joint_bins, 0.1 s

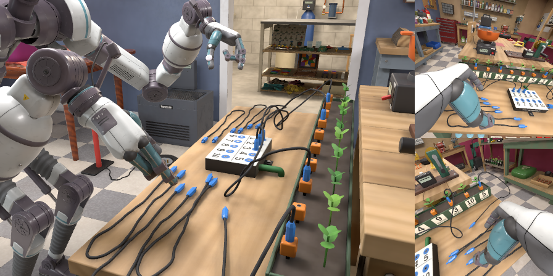R joints 60 36 -4 120 36 -94 84, 762 -293 105, 32 58 -75, 70 -67 -23, 51, tips 22 9 154, 21 106 155, 9 55 93. L joints 60 44 4 126 59 -87 60, 695 286 198, 17 -62 -77, -96 -27 0, 50, tips 21 -10 153, 22 -106 155, 9 -54 92. Torso joints 284. Base. Camera 1084 -857 409, -35 86 -37, 93 37 0

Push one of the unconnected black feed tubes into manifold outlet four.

133 124 121 127 129 127 126 110 128 128 128 128 128 128 128 128 128 128 128 128 128 128 128 128 106 128 128 128 128 128 128 128 128 128 128 128 128 128
